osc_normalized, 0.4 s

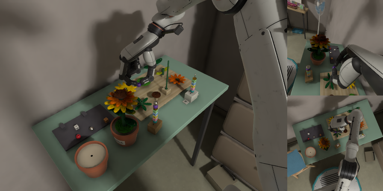R 607 -174 906, -22 13 -97, 46 89 2, 0, tips 24 50 155, 26 80 157, 9 64 89, -15 61 79, -31 59 72. Base. Camera 156 181 1368, 57 -48 -67, -65 -76 -2

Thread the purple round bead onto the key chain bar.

[-0.215, -0.521, 0.177, 0.001, -0.025, -0.290, 1.00, 0.000, 0.000, 0.000, 0.000, 0.000, 0.000, 0.000, 0.000, 0.000, 0.000, 0.000, 0.000, 0.000, 0.000, 0.000, 0.000, 0.000, 0.000]
